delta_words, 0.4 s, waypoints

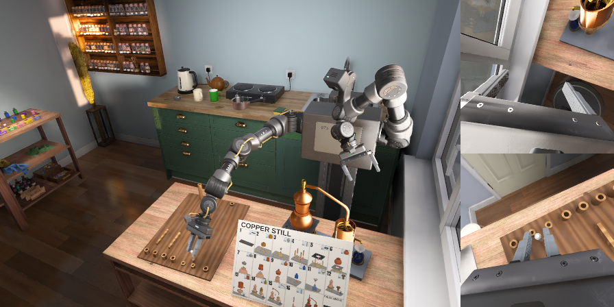R -236 998 901, -40 77 -50, -79 0 61, 24. L 526 782 1087, 40 80 -45, -78 55 29, 110. Base. Camera 1079, -4 51 86, 100 7 0

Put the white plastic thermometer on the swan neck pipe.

R down 16 L right 0 B500500500
